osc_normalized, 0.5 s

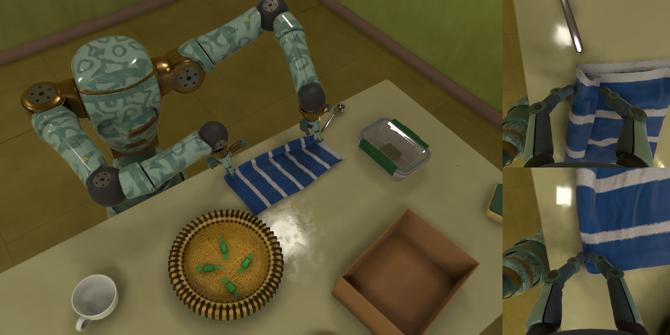R 303 195 16, -3 24 -97, 99 15 0, 0, tips 0 -6 98, 0 4 99. L 289 452 18, -3 20 -98, 99 16 0, 26, tips 0 19 96, 0 -18 97. Camera 889 -52 902, -52 28 -81, 43 90 4

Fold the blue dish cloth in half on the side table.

[0.000, 0.000, 0.000, 0.000, 0.000, 0.000, 1.00, 0.000, 0.000, 0.000, 0.000, 0.000, 0.000, -0.038, -0.010, 0.020, 0.000, 0.000, 0.000, 0.38, 0.000, 0.000, 0.000, 0.000, 0.006, 0.001]
